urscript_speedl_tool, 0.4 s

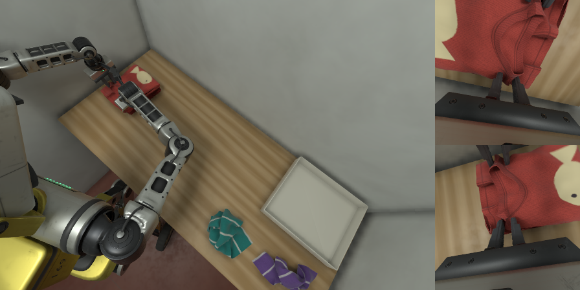R -346 804 496, -35 87 34, 65 -3 76, 16. L -444 801 592, 2 100 3, -64 4 -77, 22. Base. Camera 1653, 7 94 35, 100 -8 0

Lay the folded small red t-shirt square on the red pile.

speedl(in_tool([-0.001, -0.006, 0.000, 0.00, 0.00, 0.00]), a=5) # right
rq_move(233) # right
speedl(in_tool([0.000, 0.008, 0.000, 0.00, 0.00, 0.00]), a=5) # left
rq_move(218) # left
set_base([0.000, 0.000, 0.000])
